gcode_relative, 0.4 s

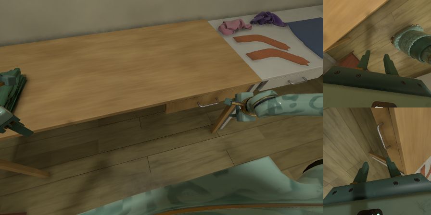R 385 -424 854, 49 -12 -86, 84 -19 50, 50. L 419 351 992, 0 1 -100, -71 -71 0, 39. Base. Head -15 56. Camera 124 -18 1394, 54 -14 -83, -26 -97 0

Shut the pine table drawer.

T1 G91 G1 X-8.0 Y-1.3 Z7.5 A0.3 B1.1 C-1.6 S49.7
